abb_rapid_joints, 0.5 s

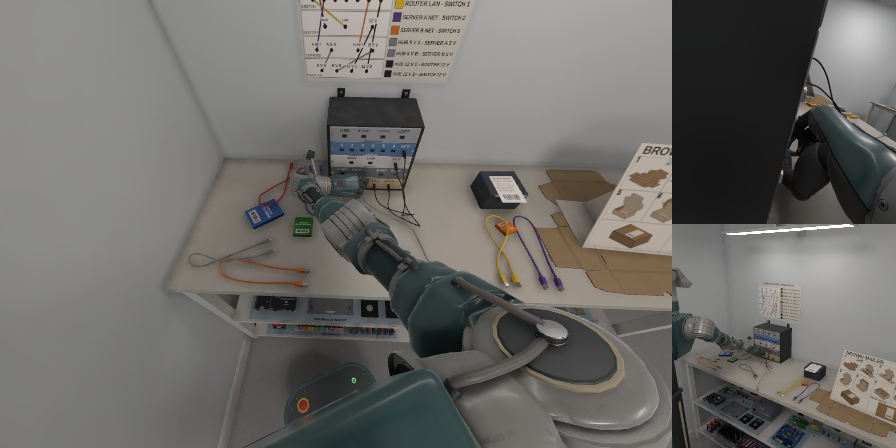R joints 55 -1 -23 16 -49 -100 143, 631 -328 25, 16 -66 -74, -50 -70 51, 0, tips 15 38 106, 18 56 110, 7 45 63, -10 43 56, -22 42 51. Torso joints 723. Base. Camera 120 -27 634, 53 -22 -82, -37 -93 0
MoveAbsJ [54.6,-0.8,-22.6,15.6,-49.1,-99.9,142.7], vmax, fine, tool0;
g_MoveTo 0.0;
Set_thumb [14.6,37.9,105.7];
Set_index [18.5,55.9,110.1];
Set_middle [6.8,45.2,63.1];
Set_ring [-10.4,42.8,56.4];
Set_little [-21.9,41.8,51.2];
Set_torso [723.1];
Set_base [0.0,0.0,0.0];

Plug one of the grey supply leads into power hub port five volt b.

MoveAbsJ [48.6,2.2,-19.6,31.8,-48.5,-102.4,136.5], vmax, fine, tool0;
g_MoveTo 0.5;
Set_thumb [21.4,61.1,89.0];
Set_index [24.7,31.1,89.4];
Set_middle [6.8,45.2,63.2];
Set_ring [-10.6,42.9,56.8];
Set_little [-21.5,41.8,51.1];
Set_base [0.1,-0.1,0.1];
